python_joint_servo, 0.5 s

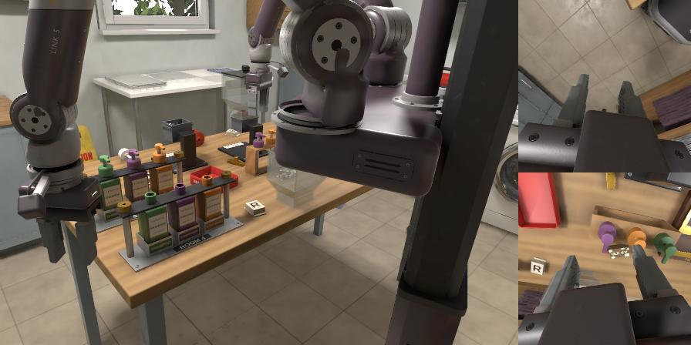R joints 25 36 25 86 1 32 -28, 443 -367 222, 0 2 -100, 3 -100 -2, 69. L joints 35 33 39 90 1 18 -102, 364 397 165, 1 0 -100, -91 -41 -1, 41. Torso joints 883. Base. Camera -103 690 521, 41 -82 -40, -88 -46 3
right.servo_j([0.441, 0.636, 0.442, 1.509, 0.022, 0.563, -0.495])
right.gripper.move(0.069)
left.servo_j([0.608, 0.580, 0.678, 1.567, 0.020, 0.309, -1.773])
left.gripper.move(0.041)
torso.move(0.883)
base.move(0.000, 0.000, 0.000)

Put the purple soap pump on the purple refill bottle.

right.servo_j([0.442, 0.772, 0.484, 1.437, 0.010, 0.448, -0.495])
left.servo_j([0.608, 0.579, 0.679, 1.568, 0.016, 0.308, -1.769])
